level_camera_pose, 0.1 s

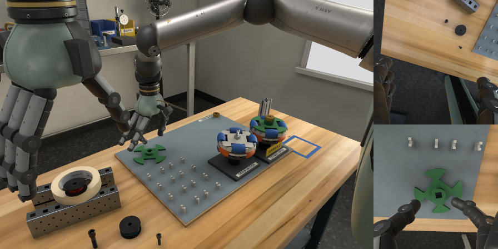R -108 422 684, 0 100 -2, -67 -1 -74, 47, tips 0 -33 145, 23 102 130, 0 32 146, -23 101 130. L -135 176 261, 0 100 0, 58 0 81, 126, tips 0 76 145, 23 -74 147, 0 -74 147, -23 -74 147. Base. Camera 513, 0 49 87, 100 0 0
R473605421500600498433499426047t500500500i500500500m500500500r500500500 L466544315500600500558500581126t500500500i500500500m500500500r500500500 B500500500

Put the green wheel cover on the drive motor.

R469611422499600499437499423048i500500501m500501500r500502498
